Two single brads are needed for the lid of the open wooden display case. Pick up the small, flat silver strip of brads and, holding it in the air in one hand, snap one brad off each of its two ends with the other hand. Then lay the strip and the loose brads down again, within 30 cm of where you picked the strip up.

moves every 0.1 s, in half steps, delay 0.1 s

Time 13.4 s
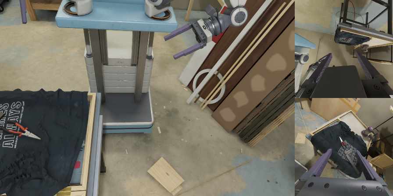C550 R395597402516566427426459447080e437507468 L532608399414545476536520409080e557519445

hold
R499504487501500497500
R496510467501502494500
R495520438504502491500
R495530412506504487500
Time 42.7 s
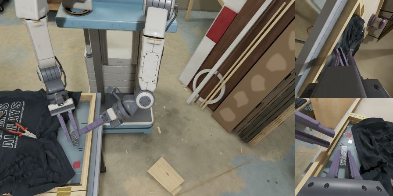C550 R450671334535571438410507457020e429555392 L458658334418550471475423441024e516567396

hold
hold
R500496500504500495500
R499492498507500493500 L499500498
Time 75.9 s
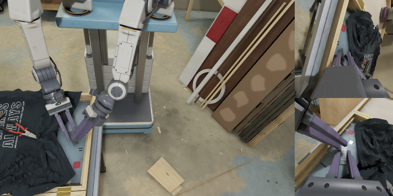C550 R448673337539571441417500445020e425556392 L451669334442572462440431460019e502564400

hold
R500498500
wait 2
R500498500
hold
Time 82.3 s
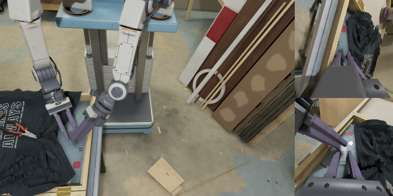C550 R448672336539569439416500445025e425556392 L452669334442572462440431460019e502564400

R501504497
hold
R500504500
hold
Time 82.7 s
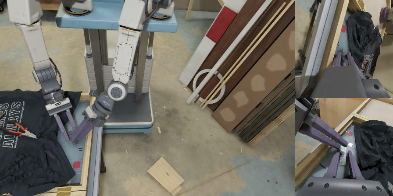C550 R448672336540567438416500445025e424558391 L451669334442572462440431460019e502565400

R500502500500500500497
hold
R500502500500500500497
hold
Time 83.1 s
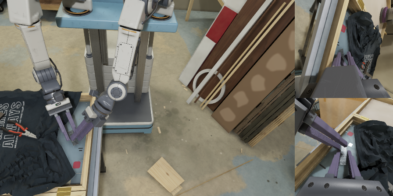C550 R448672336541567438416500445020e424558391 L451669334442572462440431460019e502565400

R500502500500500500497
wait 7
R498500501
hold
hold
hold
R501498502
hold
R500496500
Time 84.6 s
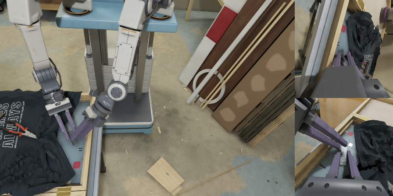C550 R448672336541567438416500445019e424558391 L451669334442572462440431460019e502565400

hold
R500496500500500500497
hold
R500496500500500500497
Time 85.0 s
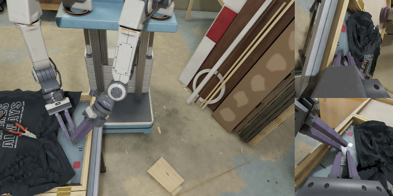C550 R448672336541567438416500445014e424558392 L451669334442572462440431460019e502565400

hold
R500498500500500500497
hold
R500500500500500500518
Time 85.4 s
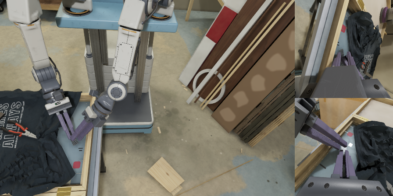C550 R448671336541567438416500445005e424557392 L451669334442572462440431460019e502565400

L500502500502500499500
L500504500504500495500
L500504500503500493500
R500502500
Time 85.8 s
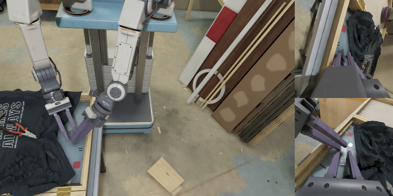C550 R448671336541567438416500445023e424557392 L451669334443573463439432460019e502565400

hold
R500504500
R500504500
R500506500
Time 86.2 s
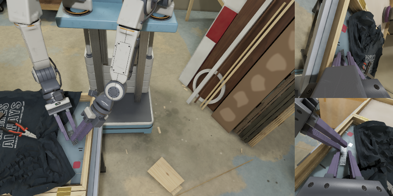C550 R448672336541567438416500445023e424558392 L451670334444574463438433459019e501565400

hold
hold
R500502500500500500497
hold
hold
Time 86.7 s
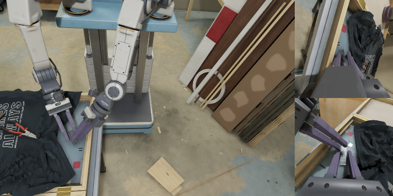C550 R448672336541567437416500445023e424558391 L451670334444574463438433459019e501565400

R501502502500500500497
hold
hold
R500502500501500502496
R500502500501500502509
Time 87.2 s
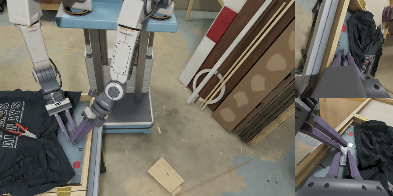C550 R448672336541566437416500445019e424558391 L451670334444574463438433459019e501565400

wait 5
R500500500
hold
hold
hold
R500498500
hold
hold
R500498500
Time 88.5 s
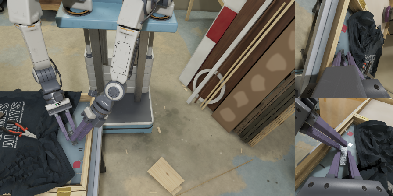C550 R448672336540567438416500445020e424558392 L451670334444574463438433459019e501565400

R500498500500500500497
hold
R500496500500500500497
hold
